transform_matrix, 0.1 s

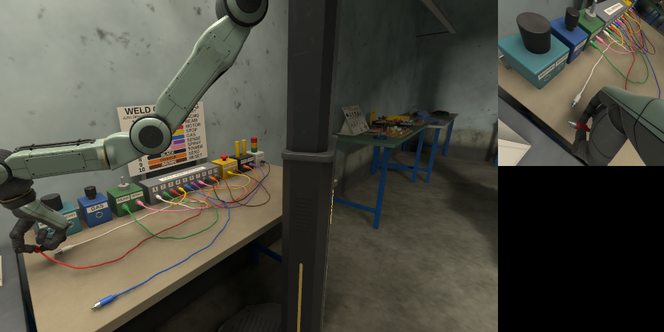R 560 370 50, 18 38 -91, -28 -86 -42, 0, tips 22 41 128, 25 68 130, 8 54 76, -14 51 68. Base. Camera -198 664 458, 36 -88 -30, -93 -37 -3
matrix: 0.942 -0.280 0.184 0.560 -0.331 -0.864 0.379 0.370 0.053 -0.418 -0.907 0.050; gripper: 0.000; thumb: 0.022 0.041 0.128; index: 0.025 0.068 0.130; middle: 0.008 0.054 0.076; ring: -0.014 0.051 0.068
base: 0.000 0.000 0.000

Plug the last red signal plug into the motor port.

matrix: 0.863 -0.429 0.268 0.582 -0.504 -0.769 0.393 0.334 0.037 -0.474 -0.880 0.042; thumb: 0.024 0.056 0.121; index: 0.027 0.054 0.122; middle: 0.008 0.053 0.077; ring: -0.013 0.050 0.068
